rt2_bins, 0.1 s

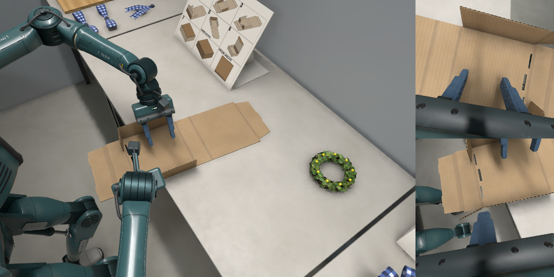R 378 -135 938, 8 53 -84, 99 -11 3, 0. L 498 -3 905, -6 -42 -91, -99 12 1, 60. Base. Camera 338 -531 1616, 31 51 -80, 86 -52 1

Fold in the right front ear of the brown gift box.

0 123 126 124 127 127 128 255 128 125 121 128 128 128 116 128 128 128
